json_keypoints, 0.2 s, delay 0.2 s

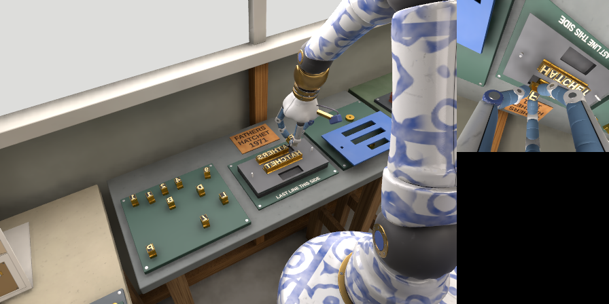R 405 -260 64, 15 0 -99, 40 91 6, 15, tips 0 -13 146, 15 8 146, -14 7 146. Base. Camera 89 346 665, 49 -53 -69, -78 -63 -6
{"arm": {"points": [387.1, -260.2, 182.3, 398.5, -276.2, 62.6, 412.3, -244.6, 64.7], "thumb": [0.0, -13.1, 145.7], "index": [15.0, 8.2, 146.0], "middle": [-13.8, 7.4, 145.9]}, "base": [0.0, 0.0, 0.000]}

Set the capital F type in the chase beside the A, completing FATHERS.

{"arm": {"points": [388.7, -263.9, 166.1, 402.4, -268.7, 46.5, 410.6, -250.5, 48.4], "thumb": [0.0, -7.1, 142.6], "index": [2.1, 3.2, 139.2], "middle": [-0.9, 4.4, 139.9]}, "base": [-0.1, 0.2, 0.000]}
